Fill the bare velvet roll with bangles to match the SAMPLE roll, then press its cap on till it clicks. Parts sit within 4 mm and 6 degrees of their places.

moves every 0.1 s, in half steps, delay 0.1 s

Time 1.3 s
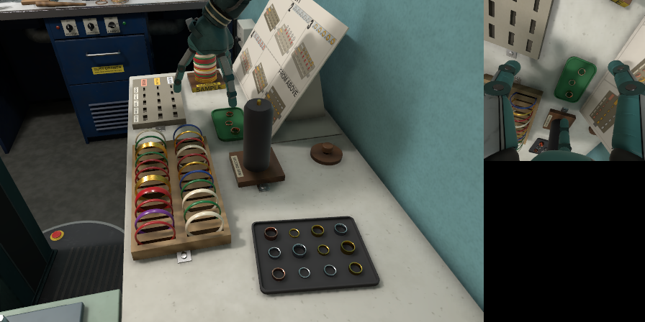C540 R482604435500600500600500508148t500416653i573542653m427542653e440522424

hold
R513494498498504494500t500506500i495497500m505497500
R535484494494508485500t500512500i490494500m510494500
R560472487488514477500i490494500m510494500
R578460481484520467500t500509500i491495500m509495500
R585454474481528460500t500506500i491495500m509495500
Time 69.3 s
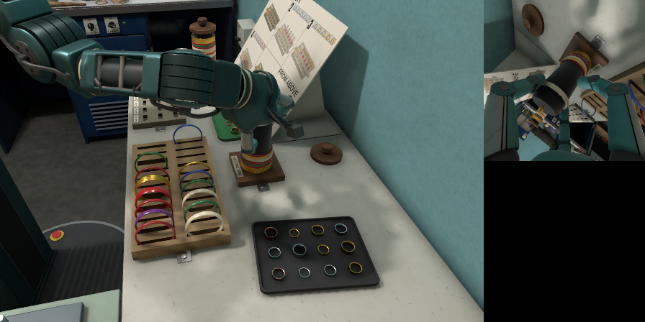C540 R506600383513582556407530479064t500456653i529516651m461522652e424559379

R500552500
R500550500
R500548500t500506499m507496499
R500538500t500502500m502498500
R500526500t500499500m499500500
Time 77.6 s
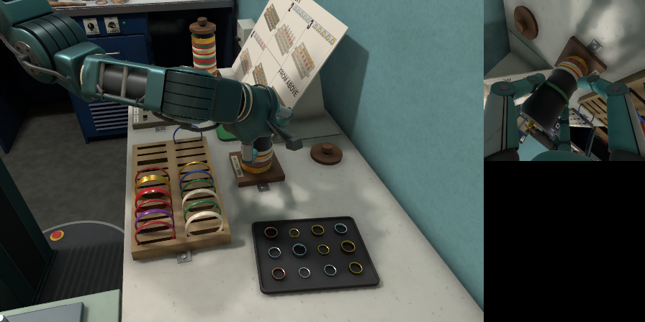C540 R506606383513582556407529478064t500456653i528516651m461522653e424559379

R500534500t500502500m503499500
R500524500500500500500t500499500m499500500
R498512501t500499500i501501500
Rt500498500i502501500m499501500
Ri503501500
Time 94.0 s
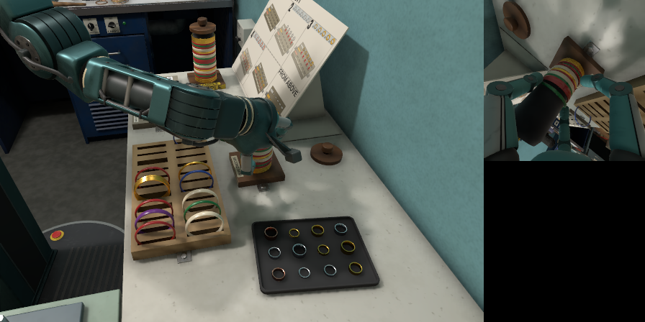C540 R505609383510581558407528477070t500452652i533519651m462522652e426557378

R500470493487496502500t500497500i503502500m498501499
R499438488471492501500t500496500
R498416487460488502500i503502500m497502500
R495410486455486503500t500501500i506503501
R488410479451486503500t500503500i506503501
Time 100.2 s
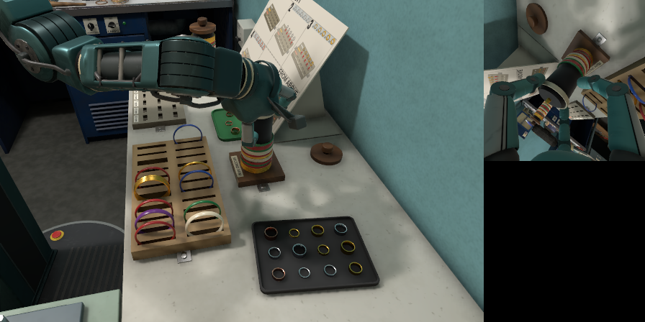C540 R506595383512582556407529478064t500456653i528516650m462522652e425559379

R498546501
R500544500t500506499m508496499
R500534500t500502500m503499500
R500522500t500499500m499500500
R500512500t500499500i501501500
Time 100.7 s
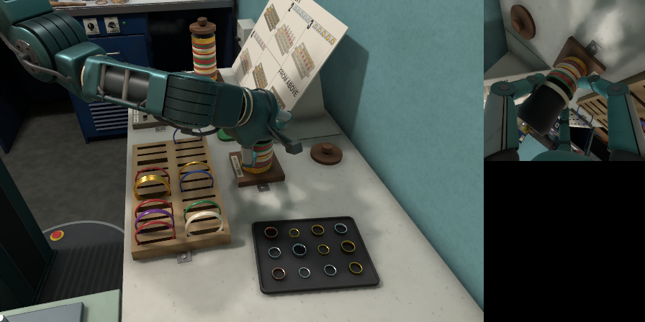C540 R506606383512582556407529478065t500456653i528516650m461523653e425559379

Rt500498500i502501500m499501500
hold
hold
hold
R498470494487498499500t500498500i503501500m498501500
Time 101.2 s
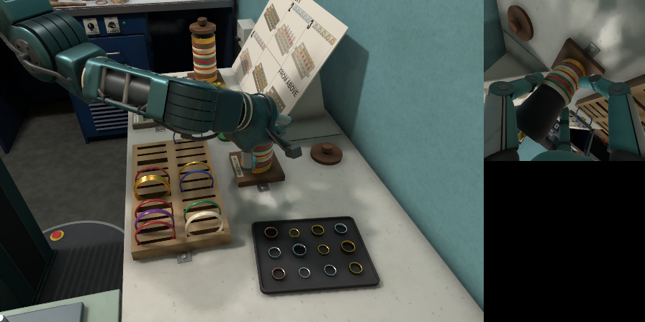C540 R506607383513582556407529478069t500453653i530517651m460523653e425559379

R497436485472496498500t500497500i509505501m497502500
R494406482460494496500i510506502m498501500
R484394484456494497500t500500499i509505502
R459406487453494496500t500501500i505503501m501500500
R431432490452494498500
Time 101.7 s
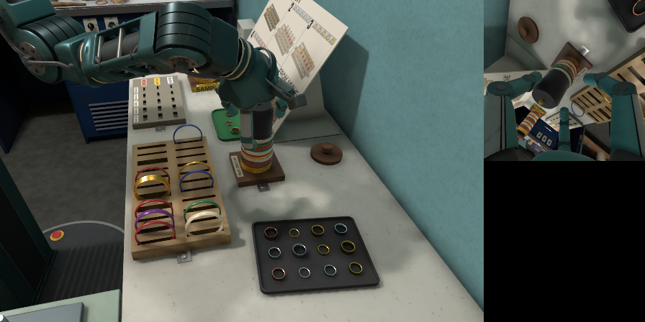C540 R503587379514595528409523466079t500451652i540523652m458525653e423562384

R410472488452492498500
R400506483452492498500
R396526478453492499500
R401532475453492499500
R405542474453494499500
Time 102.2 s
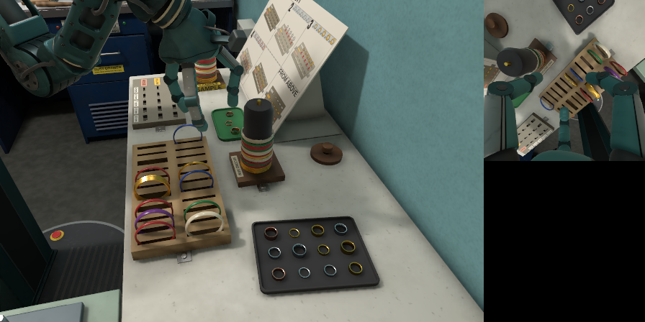C540 R478584373518597485412509453080t500452653i541524652m458524653e406576394

R408552477452494498500
R417562480452492498500
R430572484452492498500
R453578492452494498500
R474578501453494496500
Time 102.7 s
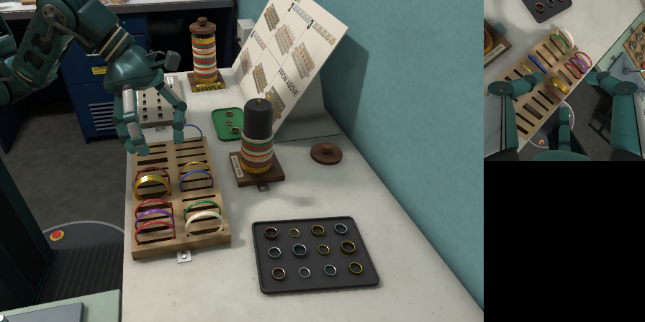C540 R457600366522581446415489448080t500452653i541524652m458524653e373586409

R490566507456494497500
R499552508462494498500
R503538508473496497500
R502524506484496499500
R502512503494498499500
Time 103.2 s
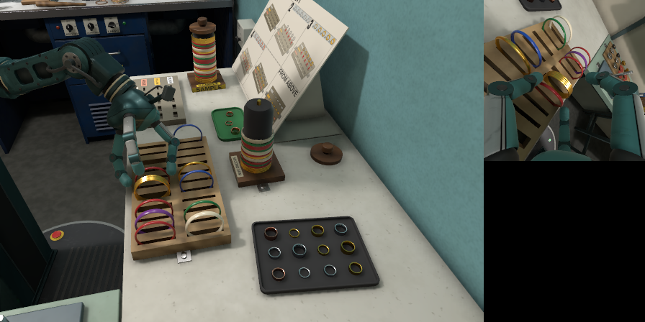C540 R455613367527558423417474451080t500452653i541524652m458524653e360585411

hold
R500500500500500500500
R500500500
hold
Rt500503500i498499500m502499500
Rt500509500i493496500m507496500
Rt500505500i497498500m504498500
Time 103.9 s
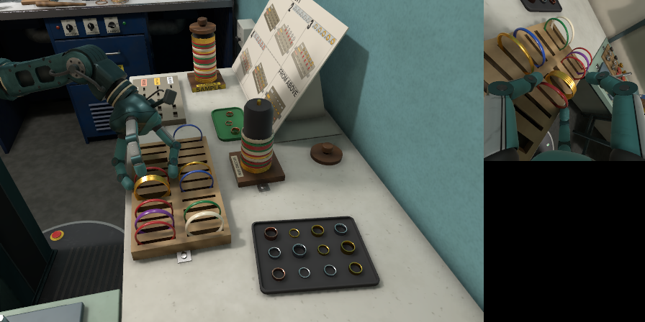C540 R455614367528557422417473451078t500453653i541523653m459524653e360585411

Rt500504499i495497499m506497499
Rt500505498i493496498m510494498
hold
R500496500t500508499i493496499m511494498
R500478500t500509499
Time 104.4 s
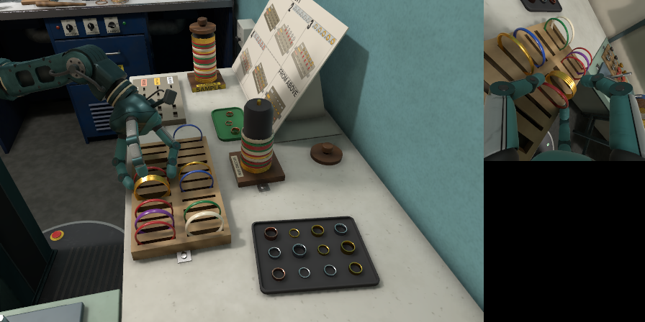C540 R455614367528557422417473451067t500455652i531518651m461522652e360585411

R500458500503500500500i498499500m509495498
R502438496518504502500
R507424493534506503500
R520420493542506504500
R530428498547506504500
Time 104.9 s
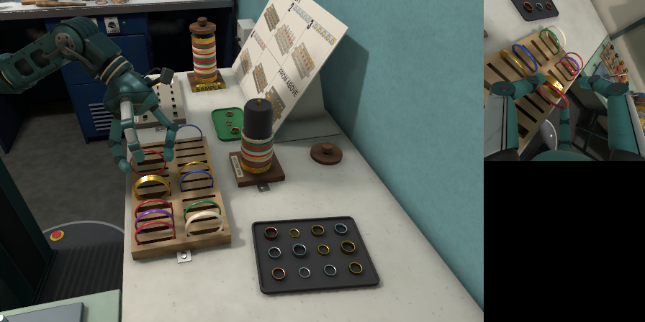C540 R456600367525569432416481449065t500456653i529517651m461522652e372586409

R544436503550508504500
R555448508551508506500
R564458511551506506500
R569468515551506506500
R572476518550508504500
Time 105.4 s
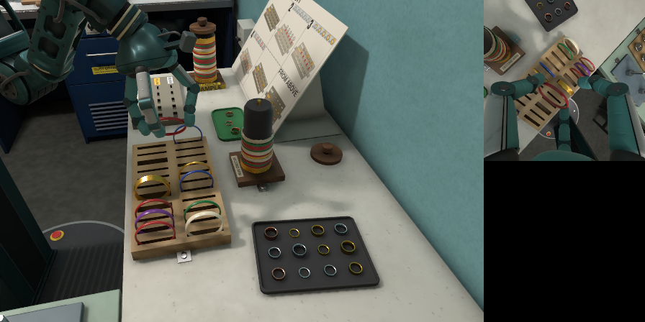C540 R470586369519593469413501450065t500456653i529517651m461522652e403578395

R572482518548508505500
R573488519550506504500
R574494521548506502500
R575500523548508502500
R573506524551508503500
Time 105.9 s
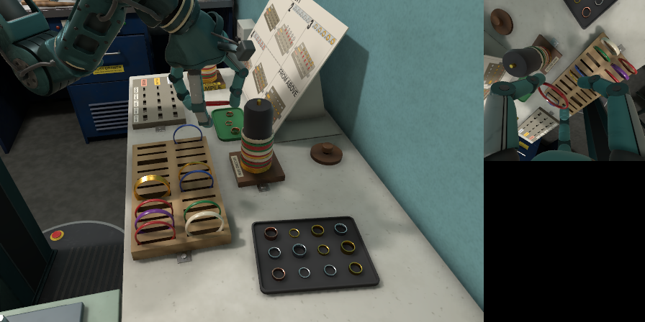C540 R490583376513598513410517460065t500456653i529517651m461522652e419566385

R568514523551508503500
R558520520548508502500
R545522515540506501500
R529520509532506500500
R512514504519504499500
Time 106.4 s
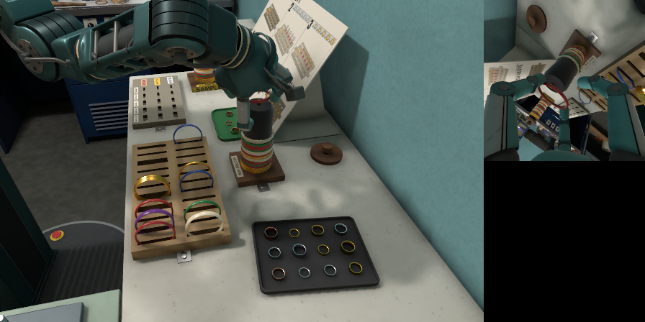C540 R505586383511584553407527475065t500456653i529517651m461522652e426557379

R503506500
hold
hold
hold
R501516502502500499500
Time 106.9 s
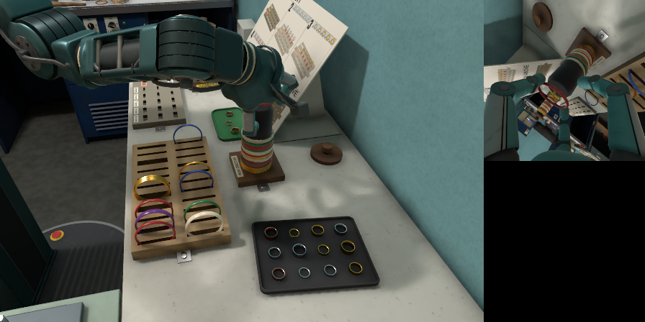C540 R506587383512581557407529478065t500456653i529517651m461522652e426557378

R501532502
R498540501502500499500
R498538501
R500538500
R501536502
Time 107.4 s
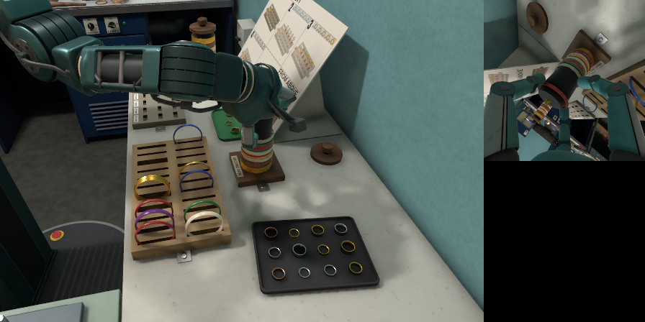C540 R506596383512581558407530478065t500456653i529517651m461522652e425558379

R501534502
R500534500t500506499m508496499
R500528500t500502500m503499500
R500522500t500499500m499500500
Rt500499500i501501500m499501500
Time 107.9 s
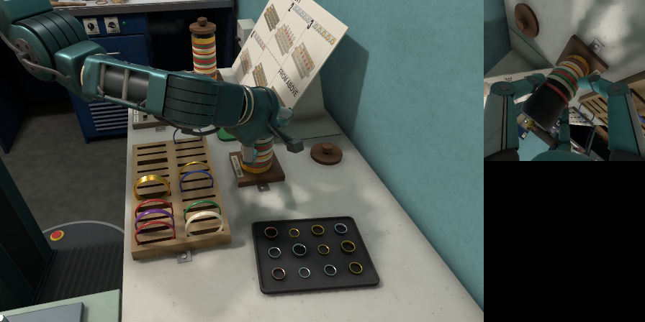C540 R506605383512581558407530478066t500456653i529517651m460523653e425558379

R500502500t500498500i502501500m499501500
hold
hold
hold
R499472491487496502500t500498500i503502500m498501500
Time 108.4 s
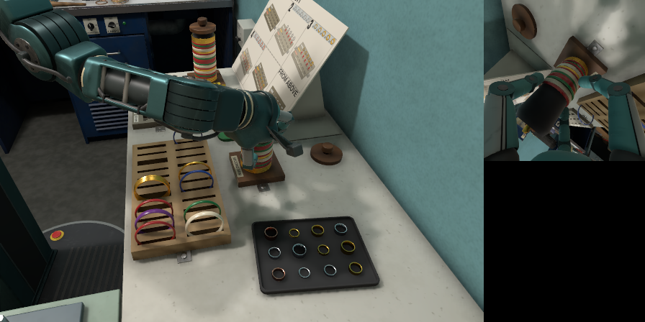C540 R506605383513581558407530478069t500454653i530518651m459524653e425558379

R497440482471492501500i509505501m497502500
R497420482460490502500i510506502m498501500
R492416486453488504500m500500499
R483416490451488503500i505503501m501499500
R468426493451486503500
